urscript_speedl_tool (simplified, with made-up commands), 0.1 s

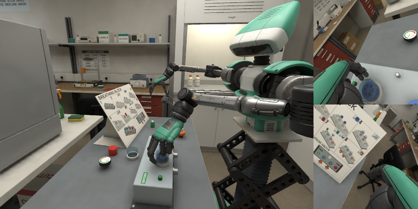R 16 245 1141, 0 100 0, -99 0 11, 96, tips 15 -12 123, 21 106 124, 4 106 125, -13 107 122, -28 104 102. L 21 325 484, -1 100 1, 76 0 65, 63, tips 15 -8 124, 23 -86 126, 6 -85 126, -10 -40 66, -21 -39 60. Base. Camera 438, 0 28 96, 100 -1 0

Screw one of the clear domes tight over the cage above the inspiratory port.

right: speedl(in_tool([0.000, 0.000, 0.000, 0.00, 0.00, 0.00]), a=5)
right: rq_move(0)
right: set_thumb([0.000, 0.000, 0.000])
right: set_index([0.000, 0.000, 0.000])
right: set_middle([0.000, 0.000, 0.000])
right: set_ring([0.000, 0.000, 0.000])
right: set_little([0.000, 0.000, 0.000])
left: speedl(in_tool([-0.001, 0.005, -0.006, 0.03, 0.02, -1.63]), a=5)
left: rq_move(108)
left: set_thumb([0.000, -0.025, 0.000])
left: set_index([0.000, 0.019, 0.000])
left: set_middle([0.000, 0.026, 0.000])
left: set_ring([0.000, 0.000, 0.000])
left: set_little([0.000, 0.000, 0.000])
set_base([0.000, 0.000, 0.00])
